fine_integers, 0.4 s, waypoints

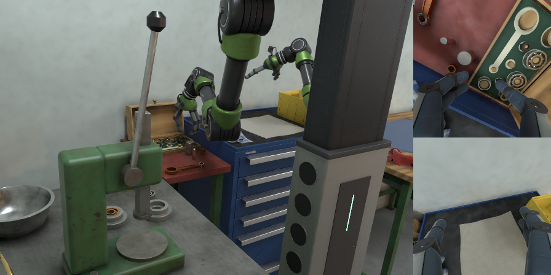R 627 -299 1192, 76 -9 -64, -12 -99 0, 126, tips 0 -75 146, 12 74 147, -12 74 147. L 583 108 989, -4 -1 -100, 89 45 -5, 47, tips 0 32 145, 12 -32 147, -12 -32 147. Base. Camera -764 840 1489, 80 -50 -33, -51 -86 6
62706,-29934,119200,27970,-1632,13032,12610,0,-7487,14558,1151,7367,14672,-1151,7367,14672,58256,10785,98934,-16338,-26483,544,4713,0,3248,14506,1152,-3173,14673,-1152,-3178,14658,0,0,0

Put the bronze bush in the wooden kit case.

62700,-29925,119207,27956,-1626,13046,12610,0,-7483,14560,1151,7360,14675,-1152,7360,14675,51646,6884,97337,-20351,-23455,560,4703,0,3269,14508,1152,-3217,14674,-1152,-3203,14659,3,1,1
